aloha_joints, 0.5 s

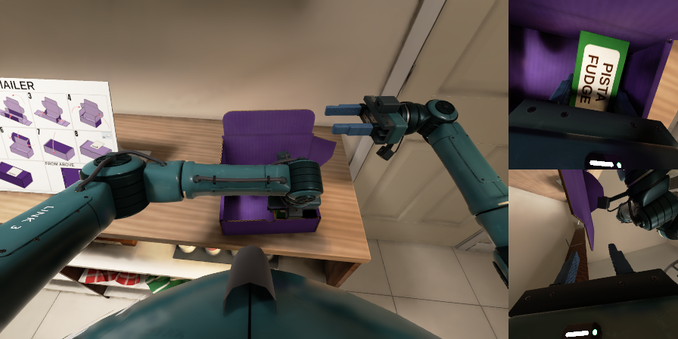R joints 36 38 -21 78 132 -82 104, 507 -176 240, 0 100 0, -100 0 1, 55. L joints 66 0 -93 85 46 -86 89, 434 -88 19, 34 1 -94, 1 -100 -1, 63. Torso joints 458. Base. Head -1 48. Camera 108 -1 525, 67 -1 -74, -1 -100 0
[1.147, -0.008, -1.623, 1.492, 0.801, -1.497, 1.562, 0.58, 0.634, 0.662, -0.364, 1.358, 2.299, -1.424, 1.823, 0.50, 0.458, 0.000, 0.000, 0.000, -0.014, 0.833]

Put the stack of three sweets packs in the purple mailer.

[1.155, -0.008, -1.611, 1.498, 0.815, -1.511, 1.555, 0.63, 0.634, 0.662, -0.364, 1.358, 2.299, -1.424, 1.824, 0.50, 0.458, 0.000, 0.000, 0.000, -0.016, 0.833]
